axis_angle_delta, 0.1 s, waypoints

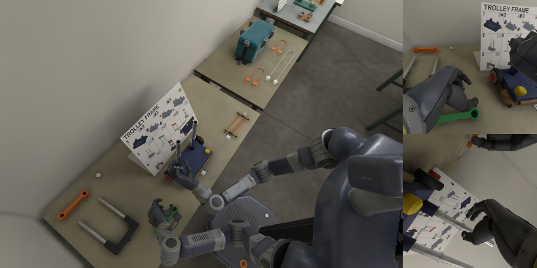R 539 81 191, 72 -69 -4, 69 72 1, 34, tips 15 22 125, 24 71 125, 6 72 125, -10 40 66, -22 39 60. L 491 243 93, 11 -63 -77, -99 -17 0, 24, tips 15 -20 124, 15 -74 125, 6 -44 74, -10 -40 66, -22 -39 60. Base. Camera 345 329 1016, 21 -45 -87, -81 -57 10

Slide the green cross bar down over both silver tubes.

right position: 0.0 -0.1 0.0; rotation: 0.37 0.92 0.10 0.4; gripper: 3.4; thumb: 0.0 0.0 0.0; index: 0.0 -0.1 0.0; middle: 0.0 0.0 0.0; ring: 0.0 0.0 -0.1; little: 0.0 0.0 0.0
left position: 0.0 0.0 0.1; rotation: 0.18 -0.01 0.98 0.6; gripper: 3.1; thumb: 0.0 0.8 0.1; index: 0.1 -0.9 0.2; middle: 0.0 -0.2 1.3; ring: 0.0 0.0 0.0; little: 0.0 0.0 0.0
base: 0.0 0.0 0.0
